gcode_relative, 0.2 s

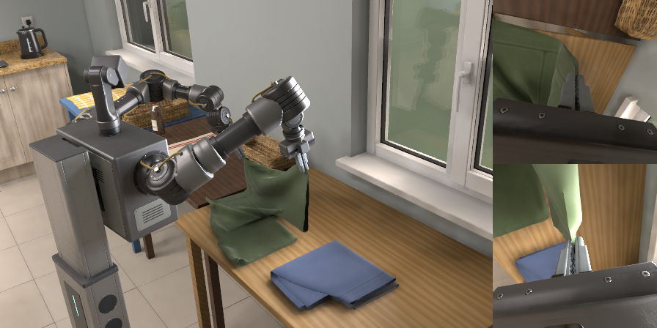R 581 -276 1039, 23 -5 -97, 95 -20 23, 4. L 648 118 946, 40 -9 -91, 89 -19 41, 3. Base. Camera -617 -1381 1836, 59 69 -43, 73 -68 -8

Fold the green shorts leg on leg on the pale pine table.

T1 G91 G1 X17.7 Y20.4 Z0.3 A0.2 B0.4 C1.7 S0.0
T2 G91 G1 X4.7 Y22.1 Z-0.1 A-0.1 B0.0 C1.9 S0.0
M100 (base) -9.8 0.2 -2.0
